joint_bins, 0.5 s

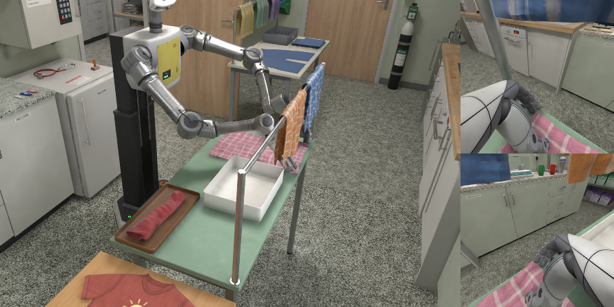R joints 50 21 -48 67 17 -67 116, 836 -120 864, 31 45 -84, 61 -77 -18, 56, tips 13 15 134, 25 87 135, 7 87 135, -12 88 131. L joints 74 32 -99 71 41 -51 149, 837 104 865, 31 -45 -84, -62 -77 18, 55, tips 13 -15 134, 25 -86 136, 7 -87 135, -12 -87 132. Torso joints 765. Base. Camera 1157 -1700 1847, -32 80 -51, 92 39 4

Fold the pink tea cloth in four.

126 140 119 154 116 121 112 138 128 128 128 128 128 128 128 128 128 128 128 128 139 139 116 153 108 118 125 136 128 128 128 128 128 128 128 128 128 128 128 128 128 128 128 128
